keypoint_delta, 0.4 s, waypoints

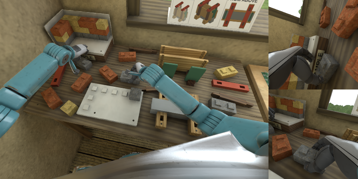R -16 520 417, -48 87 10, 20 0 98, 51, tips 15 14 124, 21 80 126, 4 79 126. L -303 480 521, -37 85 38, -52 14 -84, 63, tips 15 -7 124, 21 -86 126, 4 -86 125. Base. Camera 548, 0 84 54, 100 0 0

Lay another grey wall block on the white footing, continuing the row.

R500500500504500518496501482t502528494i499481496m500488497 L500500500502499504498501496t500500500i500500500m500500500
